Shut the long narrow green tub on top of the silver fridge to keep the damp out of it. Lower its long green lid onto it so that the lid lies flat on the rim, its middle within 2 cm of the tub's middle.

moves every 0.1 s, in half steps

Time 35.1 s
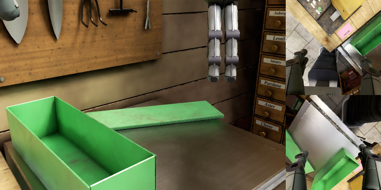C519 R529526362500600500487500401126t500425646i512574647m488574647e622456378 L469502292500600500513500599126t500575645i512426647m488426647e490460201

R503496497 L502498496
Rt500498499i500503499m500503499
Rt500490494i500510495m500510495
R501498498t500481487i500520488m500520488
Rt500477483i500524484m500524484
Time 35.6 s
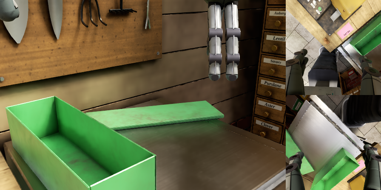C519 R529526362500600500487500401126t500413638i512586640m488586640e622456378 L469502292500600500513500599126t500575645i512426647m488426647e490460201

Rt500481485i500520486m500520486
hold
L503496497
hold
Rt500501500i500499500m500499500
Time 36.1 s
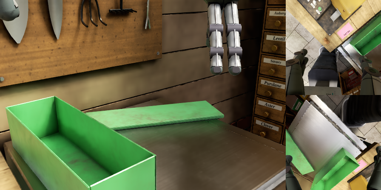C519 R529526362500600500487500401126t500398626i512602629m488602629e621456378 L469502292500600500513500599126t500575645i512426647m488426647e490460201

R500502511500498500500t500506505i500493504m500493504
R493510532500496500500t500512510i500487508m500487508
R484518558500494500500t500512510i500488507m500488507
R479526580502490501500t500505504i500495503m500495503
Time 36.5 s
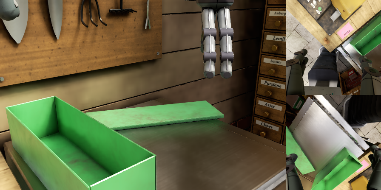C519 R527529369500600499489499401126t500407634i512591636m488591636e620457380 L469502292500600500513500599126t500575645i512426647m488426647e490460201

R475534594502488501500t500505504i500496503m500496503
R475534594502488501500t500505504i500496503m500496503
R474534596502488501500t500502501i500498501m500498501
R475534594502490501500t500506503i500495503m500495503
